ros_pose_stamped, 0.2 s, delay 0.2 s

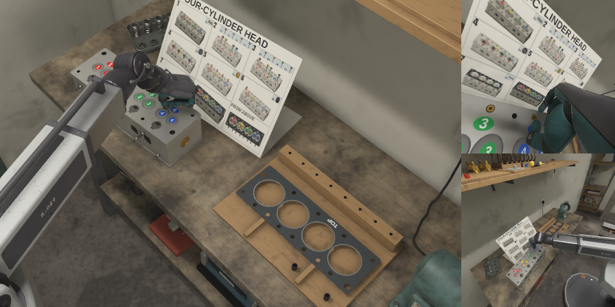R 639 370 118, -3 1 -100, 100 -9 -3, 4, tips 17 31 104, 18 64 105, 6 36 86, -9 31 78, -18 32 69. Base. Camera 266 -555 1274, 29 51 -81, 87 -50 0
pose: {position: {x: 0.6389, y: 0.3697, z: 0.1179}, orientation: {x: -0.737, y: -0.676, z: 0.006, w: 0.012}}
gripper: {position: 0.0041}
thumb: {thumb_x: 0.0174, thumb_y: 0.0311, thumb_z: 0.1044}
index: {index_x: 0.0180, index_y: 0.0642, index_z: 0.1048}
middle: {middle_x: 0.0062, middle_y: 0.0363, middle_z: 0.0863}
ring: {ring_x: -0.0085, ring_y: 0.0311, ring_z: 0.0780}
little: {little_x: -0.0182, little_y: 0.0319, little_z: 0.0694}
base: {forward: 0.0000, left: 0.0000, turn_left: 0.000}

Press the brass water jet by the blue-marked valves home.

pose: {position: {x: 0.6261, y: 0.3685, z: 0.1183}, orientation: {x: -0.735, y: -0.673, z: 0.055, w: 0.061}}
index: {index_x: 0.0186, index_y: 0.0645, index_z: 0.1048}
middle: {middle_x: 0.0061, middle_y: 0.0366, middle_z: 0.0867}
ring: {ring_x: -0.0087, ring_y: 0.0309, ring_z: 0.0782}
little: {little_x: -0.0180, little_y: 0.0322, little_z: 0.0700}
